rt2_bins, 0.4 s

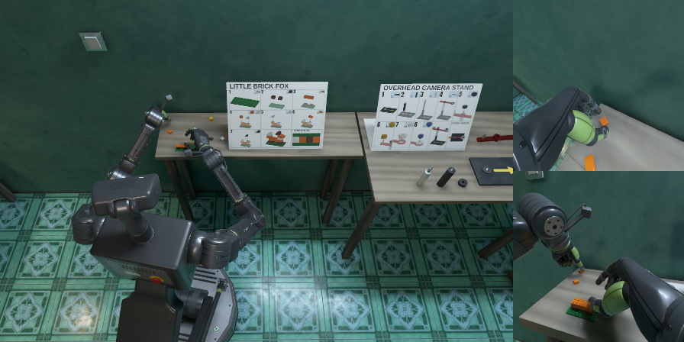R 570 62 828, 25 72 -65, 88 11 46, 16, tips 15 25 124, 15 68 125, 6 44 74, -9 40 66, -21 39 60. L 694 205 808, 43 -25 -87, -49 -87 0, 15, tips 15 -26 124, 15 -68 125, 7 -43 74, -10 -40 66, -21 -39 60. Base. Camera -354 -431 2108, 54 10 -84, 19 -98 0

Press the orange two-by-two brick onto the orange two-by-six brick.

0 128 130 125 129 127 128 214 128 128 128 128 128 128 128 128 128 128 128 128 128 128 128 134 126 115 129 128 126 214 128 128 128 128 128 128 128 128 128 128 128 128 128 128 128 128 128 128
